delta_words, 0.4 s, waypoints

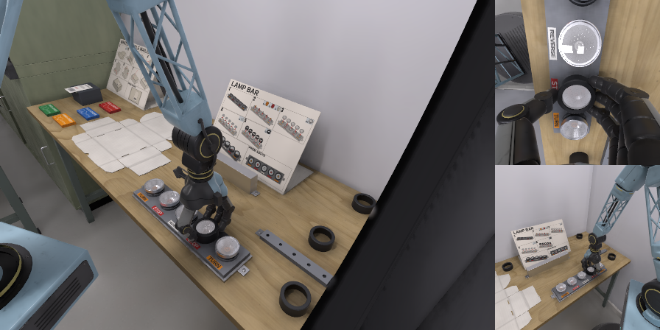R -91 583 529, 2 100 2, 68 -3 73, 63, tips 0 -46 175, 30 27 177, 0 41 177, -30 29 178. Camera 1487, 2 58 82, 100 -4 0

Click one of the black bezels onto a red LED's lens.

R left 1 up 3 away 1 tipaway 0 open 3t500499500i500502500m500502500r500502500
